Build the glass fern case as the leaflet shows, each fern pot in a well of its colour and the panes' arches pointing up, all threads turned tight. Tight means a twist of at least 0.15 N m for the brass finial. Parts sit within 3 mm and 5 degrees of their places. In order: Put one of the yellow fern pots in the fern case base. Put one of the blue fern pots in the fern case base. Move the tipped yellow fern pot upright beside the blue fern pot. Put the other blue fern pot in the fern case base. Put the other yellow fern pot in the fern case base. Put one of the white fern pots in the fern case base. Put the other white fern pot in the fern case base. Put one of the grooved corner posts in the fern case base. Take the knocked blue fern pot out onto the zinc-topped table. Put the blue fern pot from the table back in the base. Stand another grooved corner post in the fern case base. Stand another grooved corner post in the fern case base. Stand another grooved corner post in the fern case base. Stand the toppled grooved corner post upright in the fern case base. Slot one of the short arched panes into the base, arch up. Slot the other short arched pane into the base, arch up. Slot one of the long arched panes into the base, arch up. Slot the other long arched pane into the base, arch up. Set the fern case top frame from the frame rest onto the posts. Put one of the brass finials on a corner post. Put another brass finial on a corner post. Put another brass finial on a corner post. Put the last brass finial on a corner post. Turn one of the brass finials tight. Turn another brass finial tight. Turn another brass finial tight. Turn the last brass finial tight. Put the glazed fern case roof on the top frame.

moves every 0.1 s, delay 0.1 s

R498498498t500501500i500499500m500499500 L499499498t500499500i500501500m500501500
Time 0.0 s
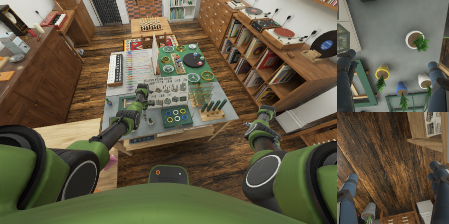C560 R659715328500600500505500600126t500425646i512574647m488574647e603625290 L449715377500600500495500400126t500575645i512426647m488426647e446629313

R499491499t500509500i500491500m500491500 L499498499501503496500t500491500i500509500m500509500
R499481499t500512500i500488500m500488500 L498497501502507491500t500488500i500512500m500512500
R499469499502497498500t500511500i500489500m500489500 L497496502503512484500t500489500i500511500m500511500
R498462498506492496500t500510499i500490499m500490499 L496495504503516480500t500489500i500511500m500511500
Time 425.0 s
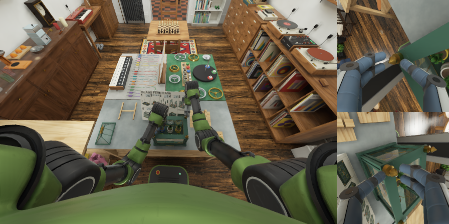C560 R532689356495578438494438422026t500478645i512521647m488521647e546642291 L472689317460578453551562559026t500522646i512479647m488479646e448655257

hold
R501499499500500500500 L501499499500500500500
Rt500503500i500496500m500497500 L500500499t500496500i500503500m500503500
R500501499t500505500i500495500m500495500 L500502499t500494500i500505500m500510500
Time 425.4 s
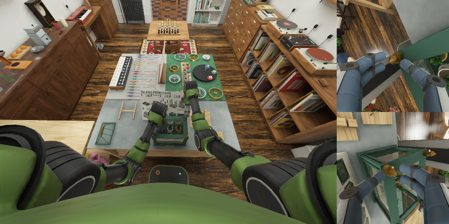C559 R531689356497579438497438421026t500478645i512521647m488521647e545642291 L472689317462578451549562561026t500522646i512479647m488479646e448655258

R500503499t500505500i500495500 L499504499
R500504498t500505500i500494500m500495500 L500504498t500494500i500505500m500505500
R500504498500501500500t500505500i500495500m500495500 L500504498500501500500t500495500i500505500m500503500
R502502498500510500500t500502499i500498499m500499499 L501502498500510500500t500497499i500502500
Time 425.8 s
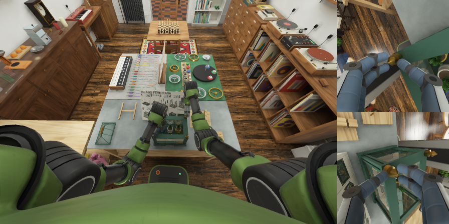C559 R532690356498579438497438422016t500483645i512515647m488516647e546641291 L472690317462578451549562561014t500516646i512484647m488487646e448655257

R503501498500522500500t500504498i500497498m500497498 L502501497500522500500t500493497i500505498m500507498
R506501497500540500500 L503500494500541500500t500489495i500508497m500510497
R507500495500554500500t500505499i500496499m500495499 L504500491501557500500
R508500493500564500500 L503501490500568500500t500493497i500505498
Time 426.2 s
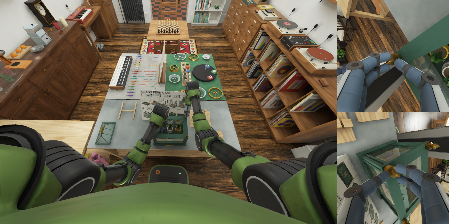C559 R532691356485579440481438424011t500486644i512513646m488514646e547642290 L473690316453578460561562550005t500511644i512489645m488489646e448655256

R507500492500568500500t500504499i500496499m500495499 L501501489500573500500i500504498m500508497
R505501491500570499500t500504499i500496499m500494499 L499501489499574500500t500494498m500507497
R503501490499570499500 L496501489499575499500t500495498i500503499
R501502490499570500500m500494498 L494501491499575499500
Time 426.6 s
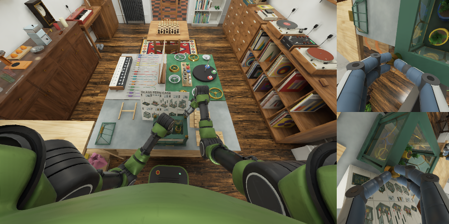C559 R533690355451579462439438450007t500489644i512511646m488514646e552648280 L473690315438578500578562500004t500511644i512489645m488489647e442656246

R499502490499569500500 L492500492499575499500
R498502490499568500500t500501500i500498500 L491501494499573500500
R496502491499567500500m500495498 L490501496499572500500
R495502492500565500500 L490501498500569501500
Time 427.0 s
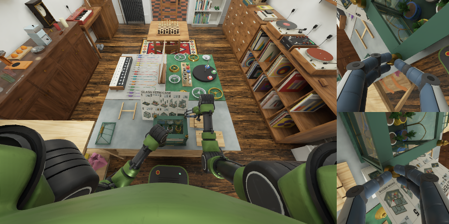C559 R534690354440579514423438517005t500490644i512510646m488514647e553653265 L472690314465579551545561435004t500511644i512490645m488489646e429654232

R494502494500562500500 L490501500500566501500
R494502495500559501500 L491501502500563501500
R493502497499558501500 L492501504500562501500
R493502498499558501500 L493501505500562501500
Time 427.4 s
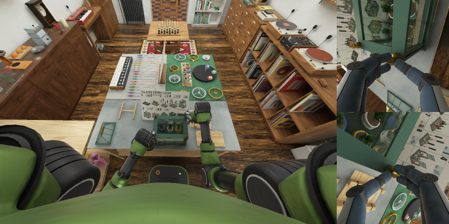C559 R533690353465579551454438564005t500489644i512510646m488513646e553656253 L471690314511579560487562422004t500511644i512490645m488489646e428650219

R493502499499559501500 L494501506500562501500
R493502501500559501500 L495501508500563501500
R493502502500562501500 L496501509501566501500
R493502504500565501500 L498501510501570500500
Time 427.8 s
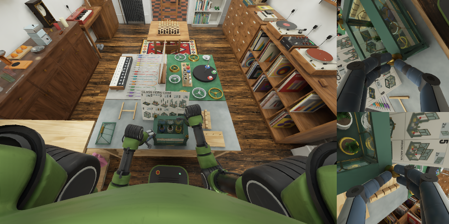C559 R532690352504579561504438579005t500489644i512510646m488513646e552656251 L469690314548579538439562450005t500511644i512490645m488489646e438651219

R494502505500568501500 L500501511501573500500
R495502506500569501500 L502501511500574500500
R496502507500569500500 L504501510501574500500
R498502508500569500500 L506500509501574500500t500493497i500504498
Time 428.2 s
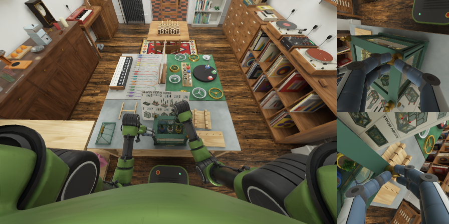C559 R530690353545579542557438554005t500489644i512510646m488513646e547654261 L469690316561578491422562510005t500511644i512490645m488489646e443655235

R500502508501570500500 L508500508501574500500
R502502508501570500500 L510500506501574500500m500508497
R504502508501570500500 L511500504501574500500i500505498
R506502507501569500500 L512500501501573499500t500492497m500509497
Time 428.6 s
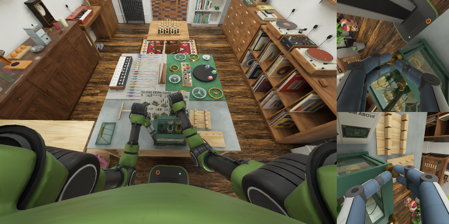C559 R529690354562578497578438497005t500489644i512510646m488513646e540649276 L470690317533578447457562565004t500511644i512489645m488489646e445656252

R507502506501569500500 L509500500501557499500
R509502504501568500500 L506500499501534499500
R507502502501554500500
R505502500501532500500
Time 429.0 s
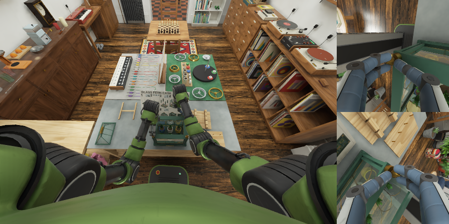C559 R530690355546578458558438447005t500489644i512510646m488513646e540642288 L471690317494578438506562578004t500510644i512489645m488489647e447655258

Lt500494498m500508497
Li500504499
Lm500507497
Lt500495498
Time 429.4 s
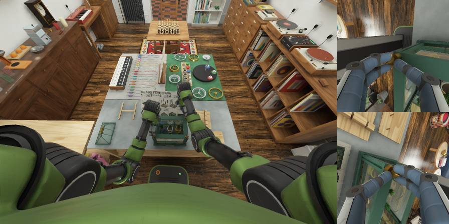C559 R530690356526579445534439429005t500489644i512510646m488513646e542641290 L471690318490579439512562578004t500510644i512489645m488489647e447655258

Li500503499
R501501497t500498501i500502500m500500499 Lt500500499i500499500m500502499
Rt500492501i500508500m500505500 L500498498t500507501i500493501m500494500
R501499497t500489502i500511501m500508501 L500497498t500511502i500490501m500490500
R500498497500494500500t500488502i500511501m500508501 L499496499500493500500t500512502i500490501m500490500
R497496496500476500500t500489502i500506501 L497496499500476500500t500507501i500495500
R495495495500456500500t500495500i500502500m500502500 L494496499500456500500i500498500
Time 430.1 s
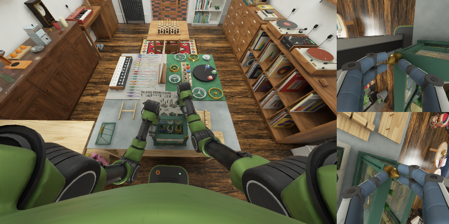C559 R531690356527579445535439429022t500481645i512519647m488519647e542642290 L471690317491579439511562578021t500519645i512481646m488481646e447655258

R493497493500439500500t500499500 L492497497500440500500m500499500
R494498491500431500500t500502500 L491498495500431500500
R495499489500428500500t500502500 L491499493500428501500
R498499489500427500500 L493499492500427501500
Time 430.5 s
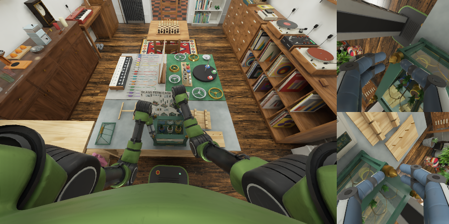C560 R530689355550579464564439454028t500476646i512521647m488521647e539645283 L470689317521579442473562574026t500522646i512479646m488479646e444656253

R501500489500427500500 L496499491500428501500
R503500490500426500500 L498500490500428500500
R505500491499426500500 L500500490500427500500
R506500492499427499500 L501500490500427500500
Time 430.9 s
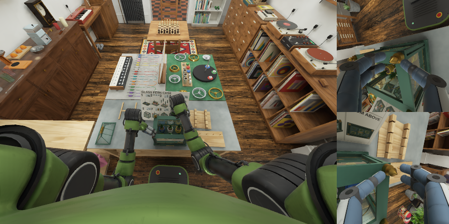C559 R530689353558579520575439525027t500478646i512521647m488521647e543652268 L469689316559579483424562522026t500522646i512479646m488479646e443655238

R507500493500429499500 L502499491500429501500
R507500495500432500500 L503500492500432500500
R508500496500435500500 L504500493500435500500
R508500498500437500500 L505500494500437500500
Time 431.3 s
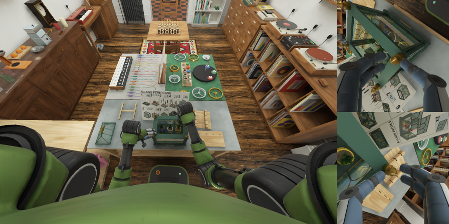C559 R531689352531579553539438568027t500478646i512521647m488521647e549655254 L469689314555579526428561466026t500522646i512479646m488479646e439652220

R508500500500438500500 L506499495500438500500
R507500501500438500500 L506500496500439500500
R507499503500438500500 L507500497500438500500
R507500504500436499500 L508500499500437499500
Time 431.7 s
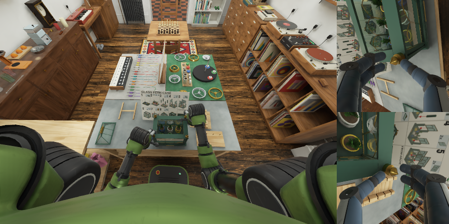C559 R532689352482579559477438575027t500478646i512521647m488521647e552656250 L470689314519579558475561425026t500522646i512479646m488479646e429650217

R506500505500434499500 L508500501500435499500
R506500506500431499500 L508500502500432500500
R504499507500429500500 L508500504500429500500
R503499508500428500500 L507499505500427500500
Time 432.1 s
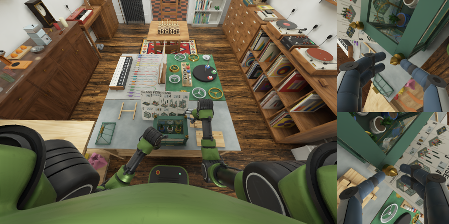C559 R534689353447579531432438540027t500478646i512521647m488521647e553654259 L472689314475579556532562428026t500522646i512479646m488479646e428653229

R500499508500427500500 L506499506500427500500
R498499507500427500500 L504499506500427500500
R496499506500426500500 L502499507500427500500
R494499506501426500500 L499500507501427500500
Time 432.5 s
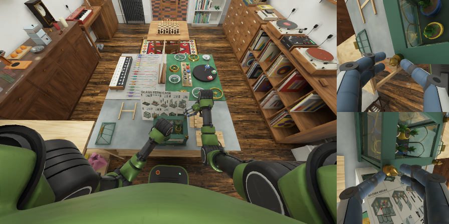C559 R533690355441578481425438476027t500478646i512521647m488521647e553649276 L473689315441578519574562475026t500522646i512479646m488479646e440656244

R492499505501427500500 L497499507501427500500
R492499503501431500500 L496499507501431500500
R492499502501438500500 L495499506501438500500
R494499500501457500500 L497499503501457500500
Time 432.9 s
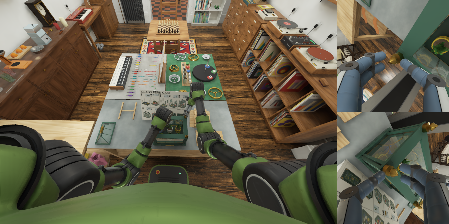C559 R532690356474578443468438429027t500478646i512521647m488521647e549643289 L473689316446578469568562539026t500522646i512479646m488479646e447655254

R497499499501477500500 L498500500
hold
hold
R501499499500500500500 L501499499
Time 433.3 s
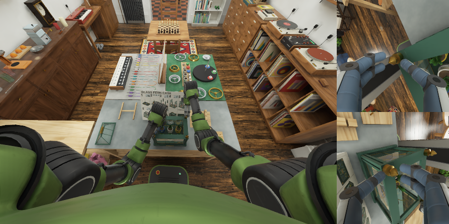C559 R532689356497579438497438421027t500478646i512521647m488521647e546642291 L473689317462579452549562561026t500522646i512479646m488479646e449655257

hold
L500499500500500500500
R500500499t500505500i500495500m500495500 L499501499t500495500i500508500m500508500
R500501499 L499503499i500509500m500510500
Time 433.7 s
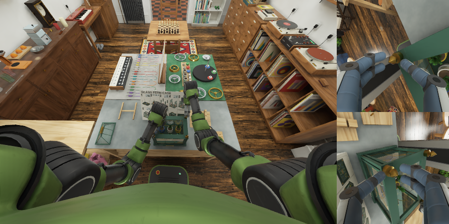C559 R531689356498579438497438421027t500478646i512521647m488521647e545641291 L472689317461579452549562562026t500522646i512479646m488479646e448655258

R500502499t500505500i500495500m500495500 L500505498t500495500i500505500m500505500
R500502499t500505500i500495500m500495500 L500504499t500495500i500505500m500505500
R501502499500506500500t500505500i500495500m500495500 L501503498500506500500t500495500
R502501498500517500500t500505498i500496499m500496499 L502501498500517500500t500495498i500504499m500504499
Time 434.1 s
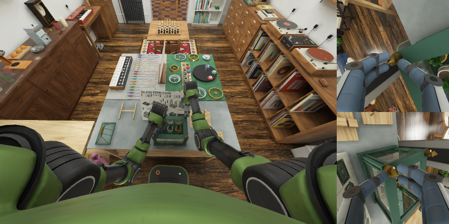C559 R532690356498579438497438421017t500483646i512516647m488516647e546641291 L472690317462579451549562562014t500517646i512486646m488486646e448655257

R504501497500533500500t500505498 L503501495500533500500t500490496i500508497m500509497
R507500496500549500500t500506498i500496499m500495498 L504500493500551500500t500493497i500506498m500507498
R508500494500561500500t500506498i500496498m500494498 L504500490500564500500t500495498i500505498m500507498
R508500492500567500500i500496499 L502500489500572499500m500507497
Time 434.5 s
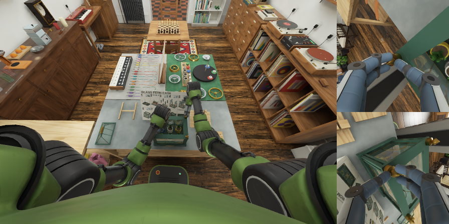C559 R532690356479579442474438426008t500488644i512512646m488513646e548643289 L473690316449578465565562544004t500511644i512491645m488488646e448655255

R506501491500569500500t500502499i500497499m500496499 L500500489500574499500t500493497i500506498m500508497
R504501490499569500500 L497500489499575499500t500494498i500505498
R502501490499569500500m500497499 L495501490499574500500
R500501489499569500500 L493501491499574500500t500494498m500507498
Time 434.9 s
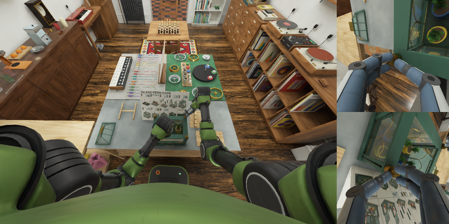C559 R533690355444579474429438465005t500489644i512511646m488512646e552649278 L473690315440579515576562481004t500511644i512491646m488489646e440656244

R498501490499569499500 L492501493499573500500t500495498i500504499
R497501490499568500500 L490501495499572500500i500503499m500506498
R495501491499566500500 L490501497500570501500t500496499
R494501493500563500500 L490501499500567501500t500497499i500501499m500504498
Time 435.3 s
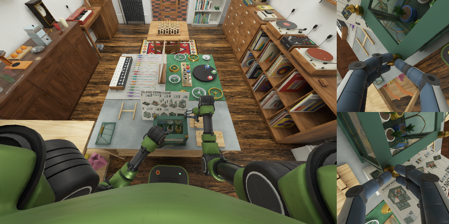C559 R534690354442579521426438526006t500489644i512511646m488512646e553654263 L472690314472579555537561430004t500512644i512492646m488489646e428653230

R493500494499560500500 L490501501500564501500
R493500496500558501500 L491501503500562501500
R493501497500557501500 L491501504500561501500t500496499i500502499m500505498
R493501498500558501500 L492501506501561501500
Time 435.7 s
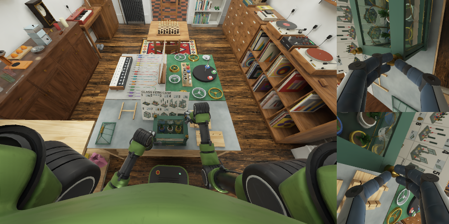C559 R533690353466579551455439565006t500489644i512511646m488512646e552656252 L471690314513579560485561422004t500512644i512492645m488489646e429649217

R492501500500559501500 L493501507500562501500t500497499i500501500m500504499
R492501501500561501500 L495501509501564501500
R492501503500564501500 L496501510500568501500
R493501505500567501500 L498501511501571500500
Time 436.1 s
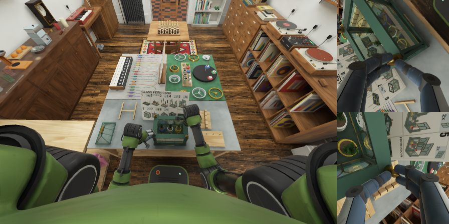C559 R531690352510579561512438578006t500489644i512511646m488512646e551656252 L469690314552579532434562457004t500512644i512492645m488489646e439652220

R494501506500568501500 L500501512500573500500
R495501507500569501500 L502501511501574500500
R497501508500569501500 L505501511501574500500
R499501509500570500500 L507501509501574500500
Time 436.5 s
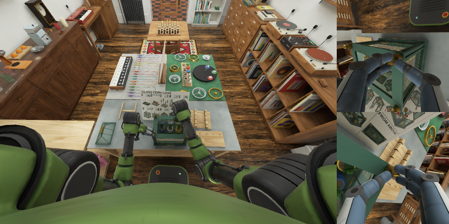C559 R530691353550579536563438547006t500489644i512511646m488512646e546653263 L469690316560578483424562520004t500512644i512492646m488489646e443655238

R501501509500570500500 L509501508501574500500
R503501509501570500500 L510500506501574500500
R505501508501569500500 L511500503501574500500t500497499i500503499m500505498
R507500507501569500500 L511500501500565500500t500496499
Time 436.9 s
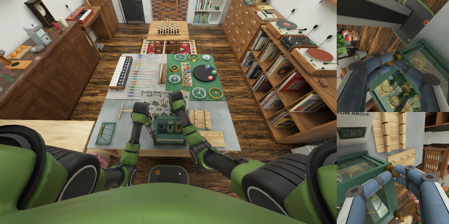C559 R529691354561578489577438488005t500489644i512511646m488512646e540647278 L470690317527578444466562570004t500511644i512491646m488489646e445656254

R508500505501569500500 L508500500500543499500
R508501504501561500500 L504500499500521499500t500497499i500502499
R506501502501541500500 L502500499
hold
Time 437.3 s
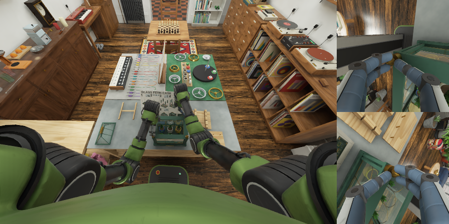C559 R530690355540578453551438441006t500489644i512511646m488512646e540642289 L471690317492578438509562578004t500511644i512491646m488488647e447655258

Rt500503500i500496499m500496499
Rt500504499m500495499
Rt500505498i500495498m500494498 Li500503499
Rt500505498
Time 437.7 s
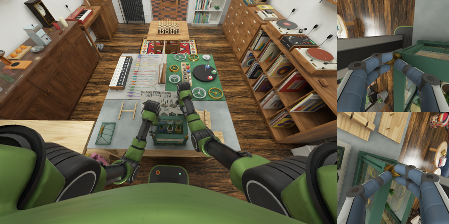C559 R530691356526579444534438429005t500490644i512512646m488512646e542641291 L471691318490578439512562578004t500511644i512491646m488488646e447655258

R501500497t500502499i500497498m500496498 L501499499t500500499i500500499m500503499
R501499497t500495501i500503500m500503500 Lt500506501i500494500m500497500
R501498497t500489501i500508500m500508500 L501498499t500510502i500489501m500492500
R501497498500499500500t500488502i500510501m500509501 L501497499500498500500t500510502i500489501m500490500
R499496497500485500500t500489502i500509501 L498495499500484500500i500492501
R497495496500466500500t500496501i500504501 L495495499500466500500
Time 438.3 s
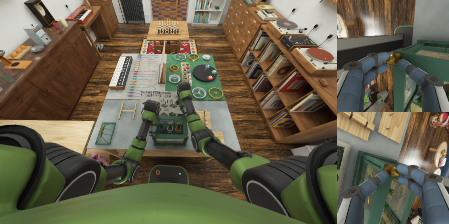C559 R530690356526579444534438429015t500484645i512516646m488516646e542642290 L471690317491578439512562578016t500517645i512484646m488485646e447655258

R495496494500447500500i500501500 L492496498500448500500i500499500m500499500
R494497492500437500500 L491498496500438500500
R495499490500432500500 L491499494500433501500
R497499490500431500500 L492499493500432501500
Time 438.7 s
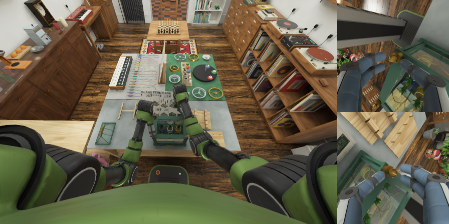C560 R530689355549579463564438454027t500477646i512521647m488521647e539644285 L470689317521578441474562574026t500522646i512479647m488479646e445656254

R499500490500430500500 L494499492500431501500
R501500490500430500500 L496499492500431501500
R503500490500430500500 L498500491500431501500
R505500491500430500500 L500500491500431501500
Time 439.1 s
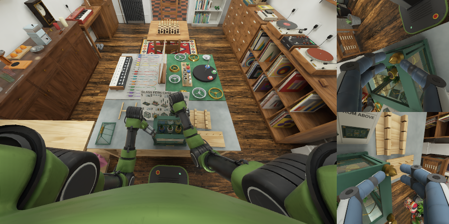C559 R529689353561579510578438513027t500477646i512521646m488521647e542650271 L469689316556579473429562533026t500522646i512479647m488479646e443656241

R507500492499431500500 L501500490500431500500
R508500493499431500500 L503500490500431500500
R508499495500432500500 L504500491500433500500
R508500496500433500500 L505500493500435500500
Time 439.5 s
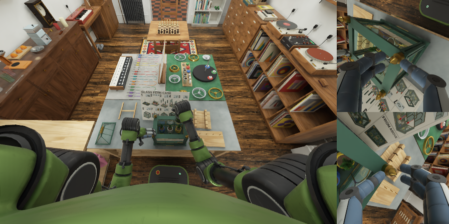C559 R530689352535579551545439565027t500477646i512521646m488521647e548655257 L469689314558579521426561472026t500522646i512479647m488479646e441653224

R507500499500435500500 L505499494500436500500
R507500500500436499500 L506499495500436500500
R507500501500437499500 L506500496500437500500
R507499503500436500500 L507500498500437500500
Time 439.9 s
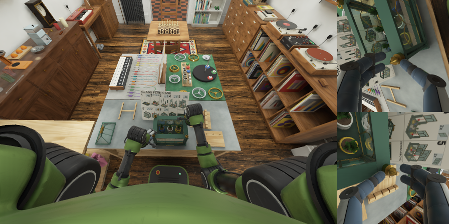C559 R532689352495579561495439579027t500477646i512521646m488521647e552656250 L470689314533579552458561433026t500522646i512479647m488479646e431650216

R507500504500436500500 L508500499500436500500
R507500505500434500500 L509500501500434500500
R506500506500433500500 L508500502500432500500
R504499507500435500500 L508500503500431500500
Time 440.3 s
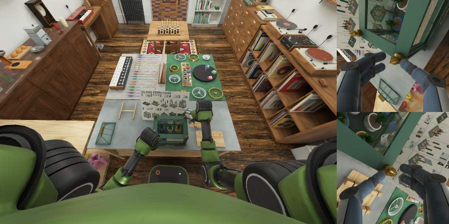C559 R533689353452579538439438550027t500477646i512521646m488521647e553655257 L472689314484579559520562424026t500522646i512479647m488479646e427652226

R502499506500444500500 L507499504500432500500
R501499503501463500500 L505499505500435500500
L503499504500444500500
R500499497501494499500 L501499502501463499500
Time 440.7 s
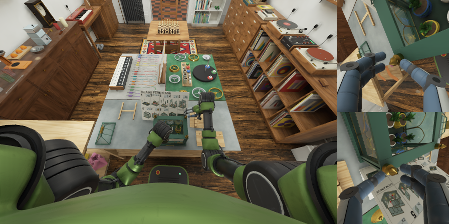C559 R534689354438578500422438502027t500477646i512521646m488521647e553652269 L473689314446579531567562460026t500522646i512479647m488479646e437655240

hold
hold
R499499499
hold
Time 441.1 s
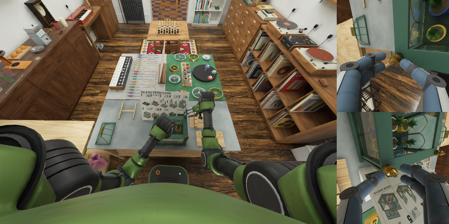C559 R534689354439579498421439497027t500477646i512521646m488521647e553652270 L473689315440579512577562484026t500522646i512479647m488479646e441656245

hold
hold
R500502499t500506500i500495500m500494500 L500502499t500495500i500505500m500505500
R499503498 L500504498m500509500
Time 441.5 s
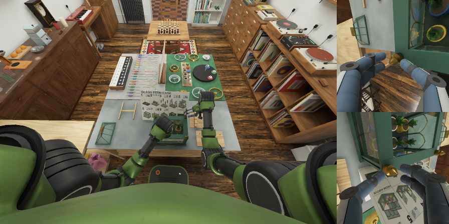C559 R534689354439579498421439497027t500477646i512521646m488521647e553652270 L473689315440579513577561484026t500522646i512479647m488479646e441656245

R499504498t500506499 L500505498t500495500i500505500m500504500
R499504498500502500500t500506499i500495500m500494499 L500504499500502500500t500495500i500505500m500505500
R500502497500511500500t500505500i500495500 L499502498499511500500t500499500i500501500m500501500
R500501496500524500500t500499500i500498500m500499500 L499501496499524500500t500494497i500505498m500505498
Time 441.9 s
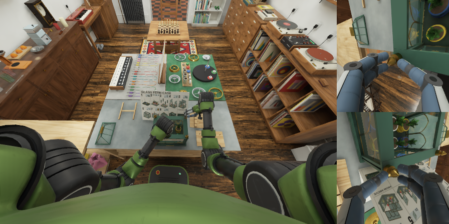C559 R534690354439579498421439498015t500484645i512516646m488515647e553652270 L473690315440579513577561484014t500516646i512485647m488485646e441656245

R498500493500542500500t500504498i500497498m500496498 L497500493500542500500t500487494i500510496m500510496
R496500491500557500500 L495500492500556500500t500488495
R494500490500566500500t500506498i500496499m500495499 L493500492500565500500t500489496m500510497
R493500491500570500500 L491500494500569500500t500494498i500501500m500506498
